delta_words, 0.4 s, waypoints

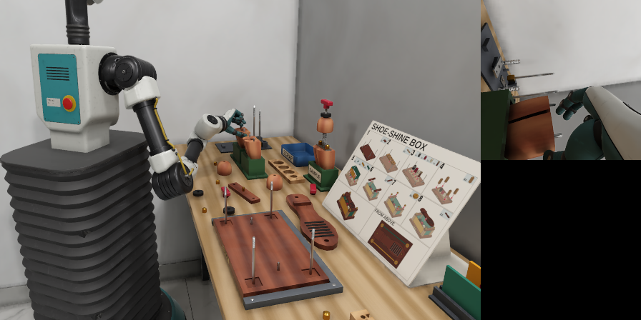R 8 393 1512, 77 49 40, -14 -49 86, 55, tips 15 12 124, 23 82 125, 6 81 125, -10 42 64, -22 40 58. Base. Camera 536, 0 33 94, 100 1 0

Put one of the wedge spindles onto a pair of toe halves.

R left 2 up 4 near 2 tipaway 0 open 2t500499500i500501500m500501500r500499501l500499501 B500500500
